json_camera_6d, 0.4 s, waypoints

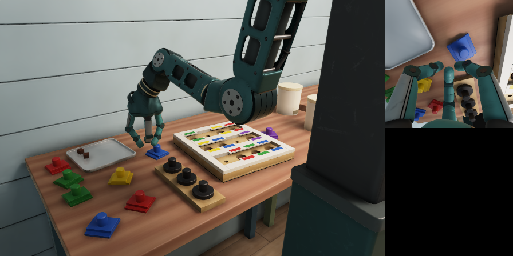R -129 45 843, 1 93 37, 98 7 -21, 18, tips 0 -21 153, 18 11 152, 9 -5 135. Base. Camera 411, 0 -93 -37
{"arm": {"position": [-0.129, 0.045, 0.843], "rotation": [0.219, -0.365, 0.905, 0.976, 0.075, -0.206], "gripper": 0.018, "thumb": [0.000, -0.021, 0.153], "index": [0.018, 0.011, 0.152], "middle": [0.009, -0.005, 0.135]}, "base": [0.000, 0.000, 0.000]}

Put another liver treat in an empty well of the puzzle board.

{"arm": {"position": [-0.280, 0.050, 0.850], "rotation": [0.235, -0.361, 0.902, 0.972, 0.085, -0.219], "gripper": 0.018, "thumb": [0.000, -0.021, 0.153], "index": [0.018, 0.011, 0.152], "middle": [0.009, -0.005, 0.135]}, "base": [0.000, 0.000, 0.000]}
